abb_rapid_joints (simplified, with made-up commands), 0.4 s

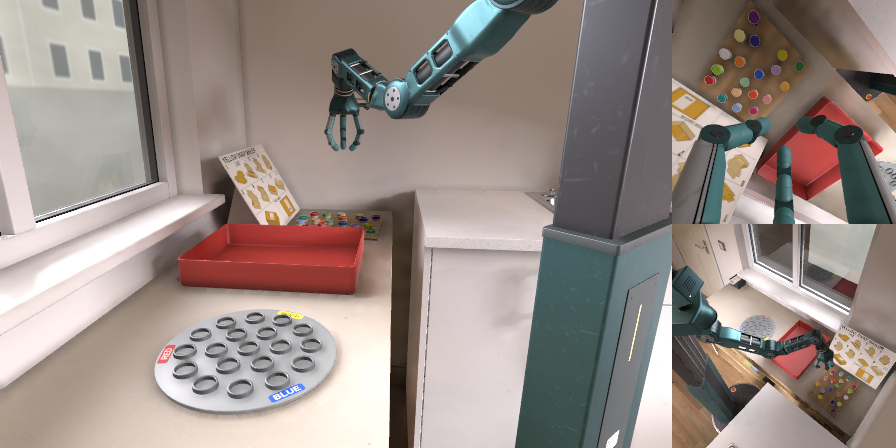R joints 0 49 70 -20 -84 -152, 667 -42 1113, 0 0 -100, -84 54 0, 37, tips 0 -27 152, 23 13 153, -23 13 153. Torso joints 808. Base. Camera -394 735 1239, 79 -55 -27, -58 -82 -1
MoveAbsJ [0.4,49.3,70.0,-20.2,-84.5,-151.8], v10, fine, tool0;
g_MoveTo 36.7;
Set_thumb [0.0,-26.8,152.2];
Set_index [23.0,13.3,152.6];
Set_middle [-23.0,13.3,152.6];
Set_torso [808.2];
Set_base [0.0,0.0,0.0];

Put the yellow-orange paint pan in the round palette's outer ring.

MoveAbsJ [0.4,49.5,69.8,-20.2,-84.5,-151.8], v150, fine, tool0;
g_MoveTo 37.0;
Set_thumb [0.0,-26.7,152.3];
Set_index [23.3,13.6,152.4];
Set_middle [-23.3,13.6,152.3];
Set_torso [765.0];
Set_base [0.1,0.0,0.0];
